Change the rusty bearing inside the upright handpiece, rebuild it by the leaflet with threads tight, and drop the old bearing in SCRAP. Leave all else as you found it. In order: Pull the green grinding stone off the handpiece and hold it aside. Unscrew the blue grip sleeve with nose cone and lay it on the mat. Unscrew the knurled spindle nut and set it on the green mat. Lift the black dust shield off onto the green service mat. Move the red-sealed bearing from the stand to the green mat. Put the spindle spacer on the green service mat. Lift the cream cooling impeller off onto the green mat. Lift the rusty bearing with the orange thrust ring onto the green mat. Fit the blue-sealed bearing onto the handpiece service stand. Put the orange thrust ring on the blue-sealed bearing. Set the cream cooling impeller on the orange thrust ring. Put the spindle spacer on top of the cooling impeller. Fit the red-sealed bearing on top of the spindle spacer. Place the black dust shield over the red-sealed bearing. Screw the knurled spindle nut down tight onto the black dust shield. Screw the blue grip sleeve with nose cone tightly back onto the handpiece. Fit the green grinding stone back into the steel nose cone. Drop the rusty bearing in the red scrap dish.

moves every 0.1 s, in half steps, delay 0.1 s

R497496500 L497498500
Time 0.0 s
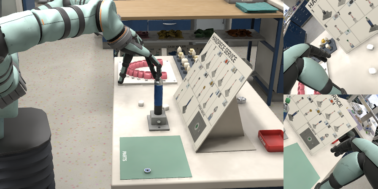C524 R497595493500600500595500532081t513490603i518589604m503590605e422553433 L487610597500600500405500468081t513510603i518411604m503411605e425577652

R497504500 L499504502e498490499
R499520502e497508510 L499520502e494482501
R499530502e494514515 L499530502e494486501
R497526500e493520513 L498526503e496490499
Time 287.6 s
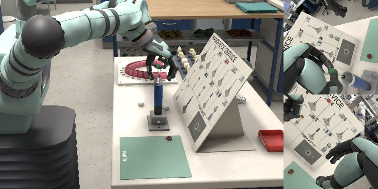C524 R513604518500600501600500506038t513514604i520564605m505565605e444556455 L513610552499600500415499552004t515473590i516452592m505462554e476577636

hold
hold
R498498506 L498496503
R497498508 L498496506
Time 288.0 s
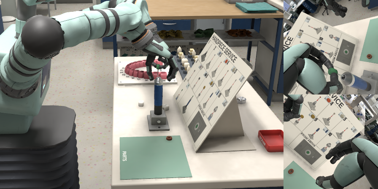C524 R513604518500600501600500506038t513514604i520564605m505565605e445556456 L513610552499600500415499552004t515473590i516452592m505462554e476577636

hold
R498496503
hold
hold
L499502502499500494500
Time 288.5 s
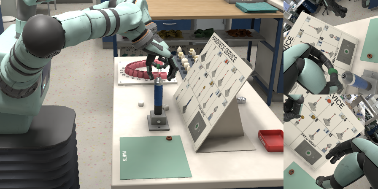C524 R513604518500600501600500506038t513514604i520564605m505565605e445556456 L514610552499600500415499552004t515473590i516452592m505462554e476577636

L499506502498500489500
hold
hold
hold
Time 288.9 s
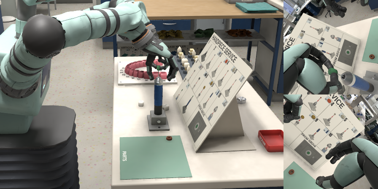C524 R513604518500600501600500506038t513514604i520564605m505565605e445556456 L514611552504600499415504552004t515473590i516452592m505462554e476577637

L499502502
L499506502
hold
hold
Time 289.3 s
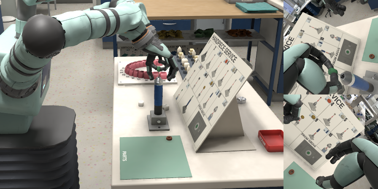C524 R513604518500600501600500506038t513514604i520564605m505565605e445556456 L514612552504600499415504552004t515473590i516452592m505462554e476578637

hold
L498502503
L498508503
L499510502
L497510500
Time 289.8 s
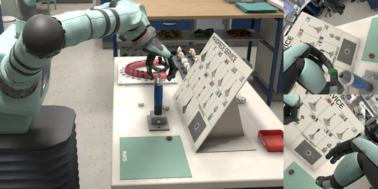C524 R513604518500600501600500506038t513514604i520564605m505565605e445556456 L514614552504600499415504552004t515473590i516452592m505462554e476579638

hold
hold
hold
L498500503t502491496i502509494m500501501
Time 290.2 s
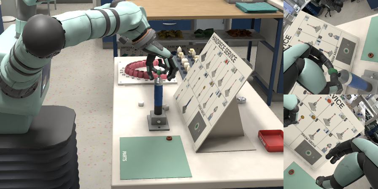C524 R513604518500600501600500506038t513514604i520564605m505565605e445556456 L514615552504600499415504552004t515473590i516452591m505462554e477580638

Lt503482491i504516488
Lt504476485i505522482
L497500500m500500499
Lt503475485m500499498
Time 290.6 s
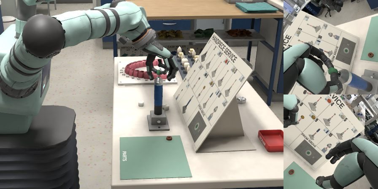C524 R513604518500600501600500506038t513514604i520564605m505565605e445556456 L514615552504600499415504552003t516473590i516452591m505463555e477580638

L499504502t503475484
L499508502
L499516502
L499522502
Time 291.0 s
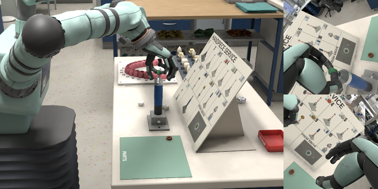C524 R513604518500600501600500506038t513514604i520564605m505565605e445556456 L514615552504600499415504552003t516473590i515452591m505462553e477580638

L499526502
hold
hold
L500514500t502477486i505522485
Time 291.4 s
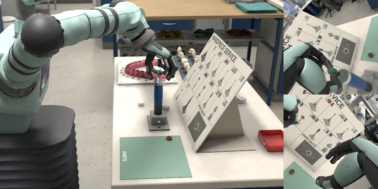C524 R512604518500600501600500506038t513514604i520564605m505565605e445556456 L514616552505600498415505552003t516472589i515451591m505462553e477581638

L500504500t501481489i504519488m500500499
L499498502t501485492i503515491
L499496502t500488494i502512493
L499494502t500490495i502510494
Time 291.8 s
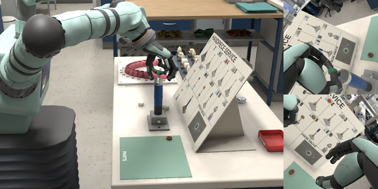C524 R513604518500600501600500506038t513514604i520564605m505565605e445556456 L514615552504600499415504552003t516473590i516452591m505462552e477580638

Lt499491496i501509495
L497496500t499492496i499508496
Li499507496
Lt500494497i501505497
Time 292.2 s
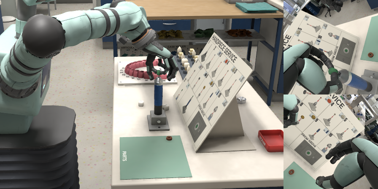C524 R513604518500600501600500506038t513514604i520564605m505565605e445556456 L514615552504600499415504552003t515473590i515452592m505462552e477580638

Lt501498499i501502499
Lt501500500i501500500
Lt500501500i500499500
Lt500502500i501498500
Lt499503500i500497500
Lt499506500i500493500m500500502
Lt498507500i498491500m500501505
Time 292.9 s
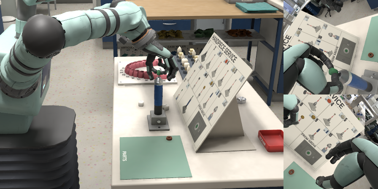C524 R513604518500600501600500506038t513514604i520564605m505565605e445556456 L514615552504600499415504552008t516476591i516449592m505462552e477580638

Lt499504500m500500506
Lt499501500m500500505
L497494500m500500505
L497482500m500501504
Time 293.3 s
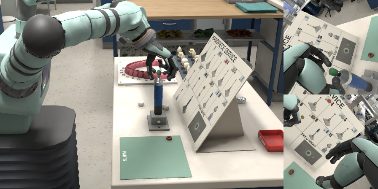C524 R513604518500600501600500506038t513514604i520564605m505565605e445556456 L514615552504600499415504552016t514481591i514441592m505463558e477579637

L496470502m500501503
L498464503
L498466503m500500501
L498478503
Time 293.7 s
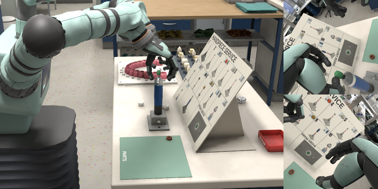C524 R513604518500600501600500506038t513514604i520564605m505565605e445556456 L514609552504600499415504552016t514481591i514441592m505464562e476576637

hold
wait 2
Ri500501500m500499500
Rt500494501i499507501m500492497 L496496502
Rt500486501i496516501m499479483
